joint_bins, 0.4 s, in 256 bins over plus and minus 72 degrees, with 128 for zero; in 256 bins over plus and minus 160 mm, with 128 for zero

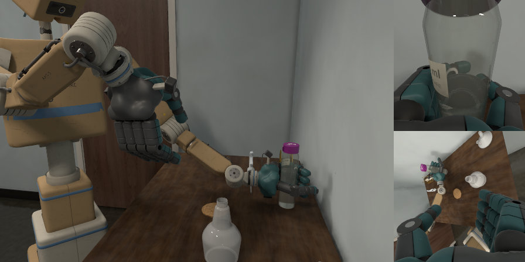R joints 77 -2 46 53 -102 105, 629 157 371, -13 63 -77, 35 -69 -63, 91, tips 0 -59 181, 43 57 184, 14 57 184, -14 57 184, -43 57 184. L joints 17 32 46 84 33 45, 621 724 96, 72 69 0, 69 -72 0, 16, tips 0 54 181, 43 12 161, 14 12 161, -14 12 161, -43 12 161. Torso joints 535. Camera 1205 -149 547, -81 54 -25, 56 83 -1

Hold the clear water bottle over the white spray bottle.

129 128 133 128 126 132 149 128 128 128 128 128 128 128 128 128 128 128 128 128 128 128 128 128 128 128 128 128 5 128 128 128 128 136 120 128 136 120 128 136 120 128 136 120 128
